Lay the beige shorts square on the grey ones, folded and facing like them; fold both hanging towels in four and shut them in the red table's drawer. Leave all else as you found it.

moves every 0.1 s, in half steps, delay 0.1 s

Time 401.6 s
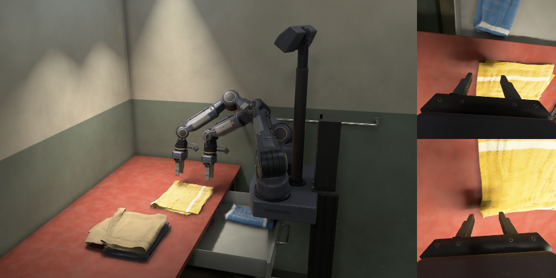C519 R456725760490598485474483405056e528628783 L497725743496599483473483405064e557625718

R506552494 L501552497
R503548498 L501548497
R502540499 L502540496
R502528499 L503528498
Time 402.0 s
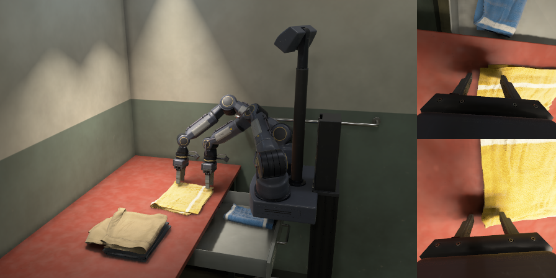C519 R456736760490598485474483405059e525634784 L497735742496598483473483405064e554631720

R501512497 L502514499
R501502497
hold
hold
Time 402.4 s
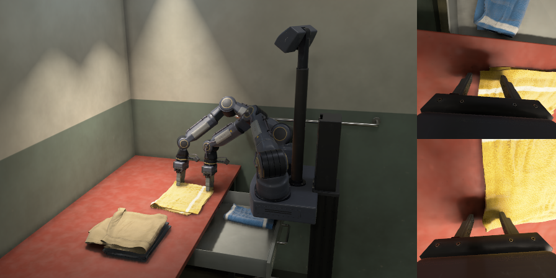C519 R456737760490598485474483405058e525635783 L497737742496599483473483405064e554632721

R500502496498500501494 L499500494499500503494e507508503
R500502493498500501488 L498502489499500503486e507506503
R499504491 L499502487500500500500e498502501
R497504488500500500483 L498502485499500498478
R499504487 L498504485
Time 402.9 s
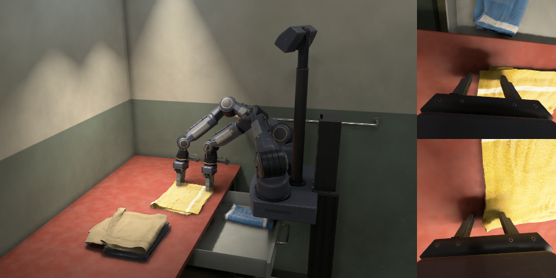C519 R456737760490598486473483405055e524635783 L497737741495599484473483405056e554632721

R498504485498500501488 L497502488498500501488
R500502488 L500500488
R498502489498500501494 L498500489500500500492
R499502487 L498502489500500500500
